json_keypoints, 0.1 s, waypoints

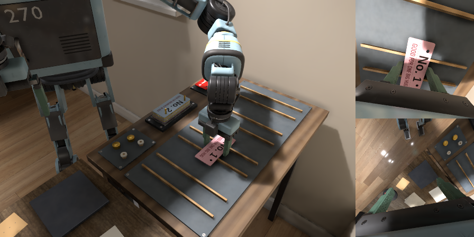R 425 -80 255, 0 0 -100, 0 100 0, 110. L 453 403 19, 0 1 -100, 87 50 0, 62. Base. Camera 976 110 627, -73 24 -64, 32 95 -2
{"right": {"points": [424.6, -80.2, 374.5, 424.7, -145.2, 254.5, 424.7, -15.2, 254.5]}, "left": {"points": [453.1, 402.0, 138.7, 488.5, 423.0, 18.8, 417.7, 382.5, 18.6]}, "base": [0.0, 0.0, 0.000]}

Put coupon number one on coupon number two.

{"left": {"points": [453.4, 401.8, 139.0, 484.1, 420.2, 19.1, 422.3, 385.1, 18.9]}, "base": [0.0, 0.1, 0.000]}
